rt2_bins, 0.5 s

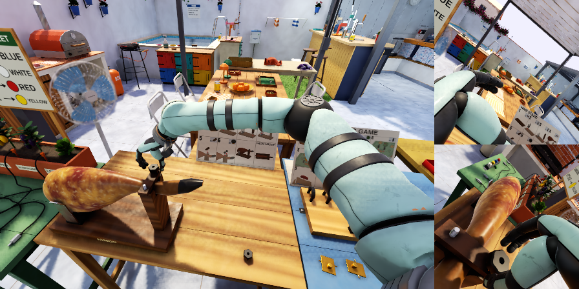R 549 0 288, 0 0 -100, 56 83 0, 42, tips 13 12 104, 18 67 105, 4 67 106. L 570 307 457, -7 -100 -6, -100 7 -6, 81, tips 12 18 99, 18 -97 100, 4 -98 101. Base. Head -21 34. Camera 102 -30 676, 75 -30 -59, -36 -93 2

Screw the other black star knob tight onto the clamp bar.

0 128 129 163 128 128 128 121 128 128 128 128 128 128 128 128 128 128 128 128 128 128 128 0 128 128 128 128 128 128 128 128 128 128 128 128 128 128
